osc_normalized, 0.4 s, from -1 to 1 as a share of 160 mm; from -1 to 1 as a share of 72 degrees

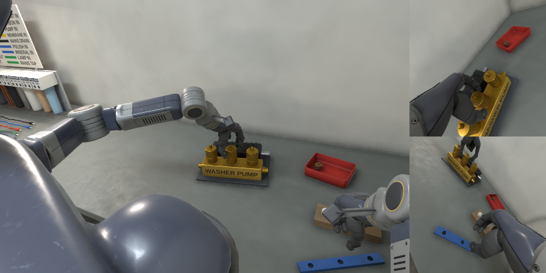R 447 -339 96, 0 0 -100, 84 54 0, 27, tips 15 26 124, 24 68 126, 6 68 125, -10 40 67, -21 39 60. L 615 26 107, 0 1 -100, -97 25 1, 42, tips 15 -18 124, 24 -75 125, 6 -76 125, -10 -41 61, -22 -40 55. Base. Camera -1 -333 594, 69 51 -51, 54 -84 -11

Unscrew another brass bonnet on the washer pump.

[0.000, 0.000, 0.000, 0.000, 0.000, 0.000, 0.45, 0.000, 0.000, 0.000, 0.000, 0.000, 0.000, 0.000, 0.000, 0.000, 0.000, 0.000, 0.000, 0.000, 0.000, 0.000, 0.004, 0.000, 0.001, 0.001, -0.003, -0.514, 0.11, 0.000, 0.000, 0.000, 0.000, 0.000, 0.000, 0.000, 0.000, 0.000, 0.001, 0.002, 0.016, 0.003, 0.010, 0.017, 0.000, 0.000, 0.000]
